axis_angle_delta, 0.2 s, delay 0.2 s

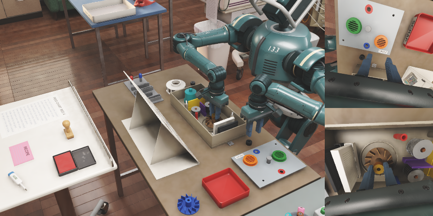R 352 3 72, 0 0 -100, 20 -98 0, 23. L 349 257 160, 0 0 -100, 100 0 0, 34. Base. Camera 1068 1013 1008, -34 -74 -59, -90 44 -4

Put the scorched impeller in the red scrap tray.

right position: 0.1 0.0 0.2; rotation: 0.00 0.00 1.00 48.9; gripper: 0.0
left position: 0.0 0.0 0.0
base: 0.0 0.0 0.0
